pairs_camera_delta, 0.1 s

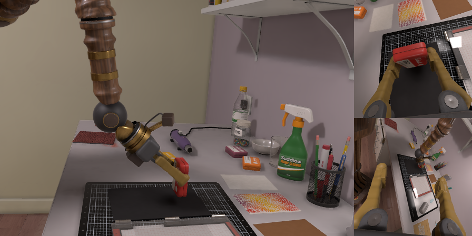R -349 -121 449, 37 25 90, 92 -25 -31, 100. L 0 128 853, 68 64 36, 28 23 -93, 55. Camera 392, 8 -97 -21

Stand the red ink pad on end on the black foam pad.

R: position x=+0 y=+0 z=+0 rotation rx=-0.1 ry=+0.1 rz=+0.0 | L: position x=+0 y=+7 z=+1 grip=-10
